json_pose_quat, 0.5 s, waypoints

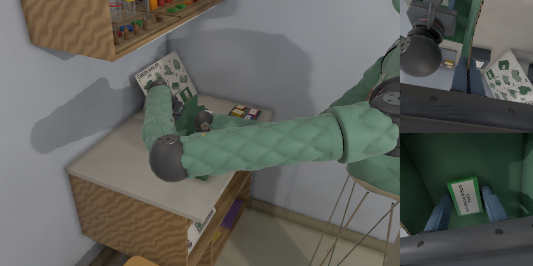R 765 -71 26, 0 0 -100, 100 2 0, 49. L 854 -2 266, 1 -58 -81, 100 2 0, 2. Base. Camera 151 1107 1048, 40 -74 -55, -88 -48 1
{"right": {"position": [0.765, -0.071, 0.026], "rotation": [0.000, -0.699, -0.715, -0.001], "gripper": 0.049}, "left": {"position": [0.854, -0.002, 0.266], "rotation": [0.217, 0.665, 0.682, -0.213], "gripper": 0.002}, "base": [0.000, 0.000, 0.000]}

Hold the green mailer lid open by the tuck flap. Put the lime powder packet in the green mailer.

{"right": {"position": [0.764, -0.072, 0.066], "rotation": [-0.026, -0.698, -0.715, -0.026], "gripper": 0.053}, "left": {"position": [0.855, -0.001, 0.265], "rotation": [0.216, 0.666, 0.682, -0.212], "gripper": 0.000}}
